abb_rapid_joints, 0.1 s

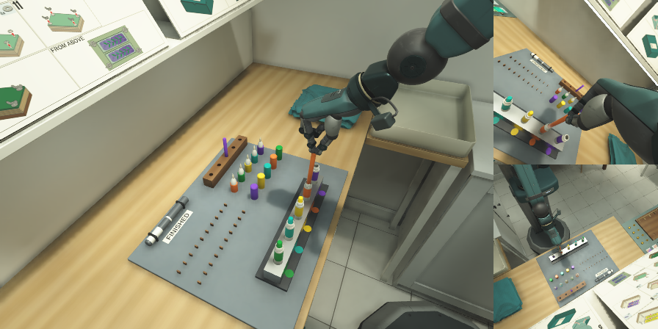R joints 2 16 129 -4 0, 545 0 1006, 3 0 -100, 100 -3 3, 0, tips 15 38 125, 17 49 125, 6 44 73. Torso joints 682. Camera 434 451 1383, 38 -62 -68, -87 -49 -4
MoveAbsJ [1.8,16.3,128.9,-4.1,0.1], vmax, fine, tool0;
g_MoveTo 0.0;
Set_thumb [14.9,38.2,124.7];
Set_index [17.0,49.1,124.9];
Set_middle [6.3,43.9,73.4];
Set_torso [682.0];

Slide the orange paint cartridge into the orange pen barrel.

MoveAbsJ [1.8,18.0,129.1,-5.7,0.2], vmax, fine, tool0;
Set_thumb [15.9,48.1,121.7];
Set_index [18.0,41.1,121.9];
Set_middle [6.3,43.9,70.4];
